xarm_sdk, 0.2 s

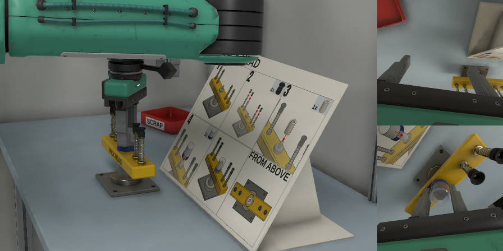R 407 119 100, 0 0 -100, -53 -85 0, 35. L 538 302 203, 0 0 -100, 0 -100 0, 110. Base. Camera 173 -1055 460, 28 92 -27, 96 -29 2
right.set_servo_cartesian([406.8, 118.8, 99.6, 179.9, 0.0, -32.2])
right.set_gripper_position(270)
left.set_servo_cartesian([537.9, 302.4, 203.4, -180.0, 0.1, 0.0])
left.set_gripper_position(850)
base.move(0.0, 0.0, 0.0)

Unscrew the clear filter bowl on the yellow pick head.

right.set_servo_cartesian([405.7, 119.6, 101.6, 180.0, -0.4, -3.7])
right.set_gripper_position(197)
left.set_servo_cartesian([537.7, 302.4, 203.3, -179.9, 0.1, 0.0])
